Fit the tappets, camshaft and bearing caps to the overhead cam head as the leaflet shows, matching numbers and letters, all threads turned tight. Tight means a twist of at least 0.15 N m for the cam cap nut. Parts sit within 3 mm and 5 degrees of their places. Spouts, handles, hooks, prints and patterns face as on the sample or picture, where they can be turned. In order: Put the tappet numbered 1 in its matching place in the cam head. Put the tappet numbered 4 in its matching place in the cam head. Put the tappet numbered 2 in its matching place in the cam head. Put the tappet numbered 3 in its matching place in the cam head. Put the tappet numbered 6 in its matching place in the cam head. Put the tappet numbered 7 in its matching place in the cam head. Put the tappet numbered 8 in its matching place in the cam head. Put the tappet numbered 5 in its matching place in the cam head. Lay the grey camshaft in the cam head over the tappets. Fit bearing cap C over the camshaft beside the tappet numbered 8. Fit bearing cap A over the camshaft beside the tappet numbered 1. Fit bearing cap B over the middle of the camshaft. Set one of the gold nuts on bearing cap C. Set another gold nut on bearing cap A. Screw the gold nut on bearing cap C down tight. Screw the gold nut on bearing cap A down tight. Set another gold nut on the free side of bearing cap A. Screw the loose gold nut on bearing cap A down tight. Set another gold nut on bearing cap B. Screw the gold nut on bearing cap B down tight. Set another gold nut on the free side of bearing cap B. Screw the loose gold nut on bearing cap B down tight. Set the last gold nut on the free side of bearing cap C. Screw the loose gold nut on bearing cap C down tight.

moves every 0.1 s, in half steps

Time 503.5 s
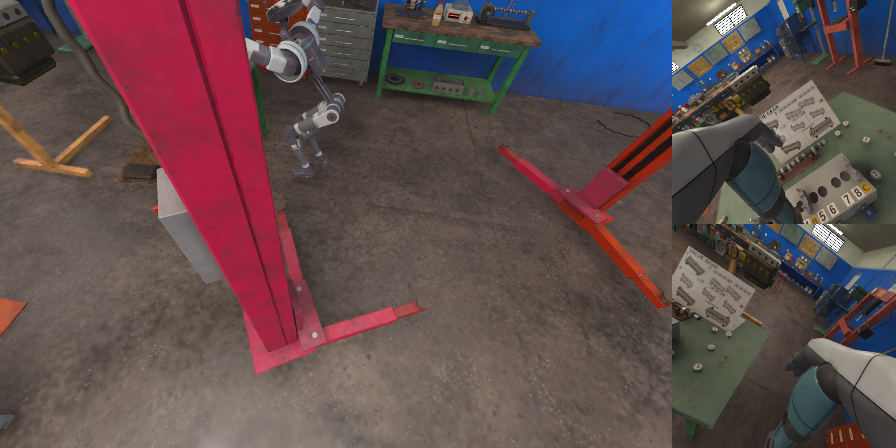C553 R345695963500600501402500520119t521486652i530630654m506630655e468701963 L299688827500600500598500481119t521514652i530370654m506370654e325669712

B537499511
B534499510
B530499509
B526499508
B522499507
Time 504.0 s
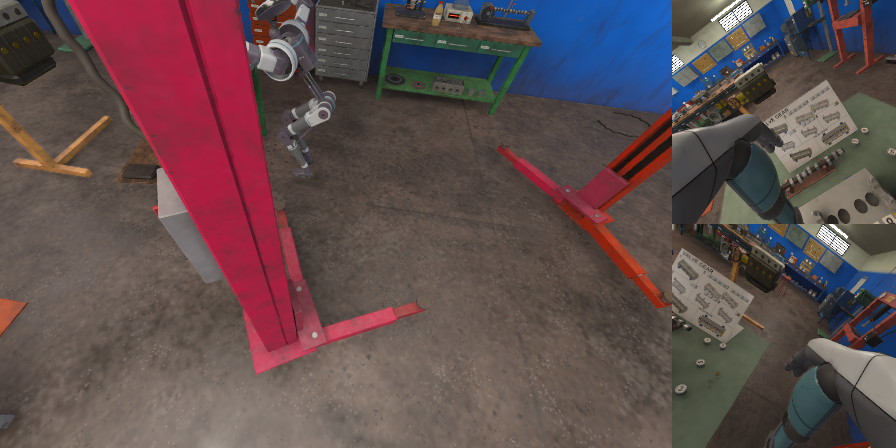C553 R322695963500600501401500516119t521486652i530630654m506630655e445701967 L281688824500600500599500484119t521514652i530370654m506370654e311669711

B518499506
B514499504
B509499503
B505500501
hold
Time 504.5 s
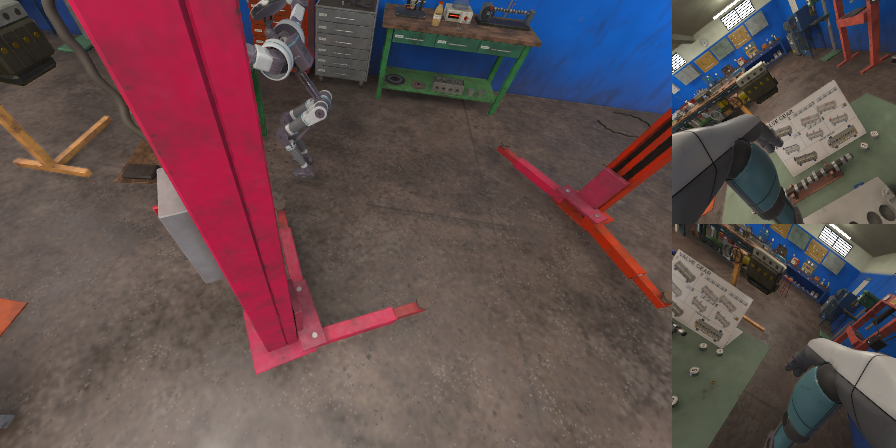C553 R313695962500600501401500515119t521486652i530630654m506630655e435701968 L274688823500600500599500486119t521514652i530370654m506370654e305669710

hold
hold
hold
hold
hold
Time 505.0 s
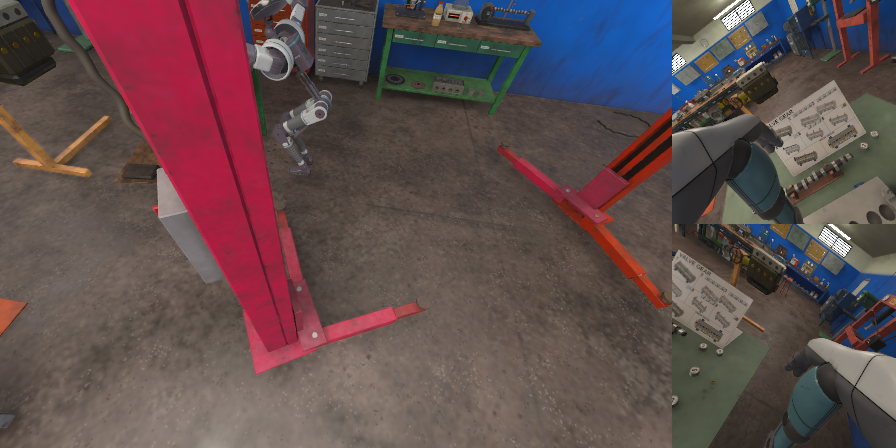C553 R314695962500600501401500515119t521486652i530630654m506630655e436701968 L274688823500600500599500486119t521514652i530370654m506370654e305669710

hold
R501502498
R501504498
R500506500
R501508498
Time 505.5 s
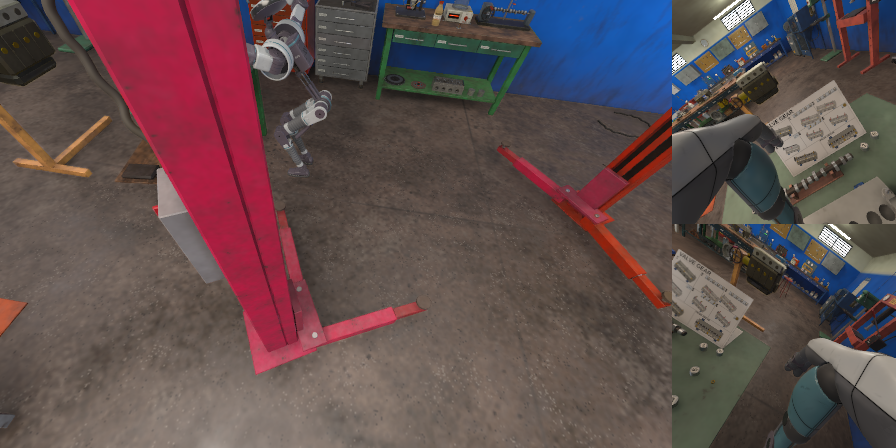C553 R314696962500600501401500515119t521486652i530630654m506630655e436702968 L274688823500600500599500486119t521514652i530370654m506370654e305669710

R501510496e503500500
R501512496e506498499
R501512496500502500500
R501518496
R499520494
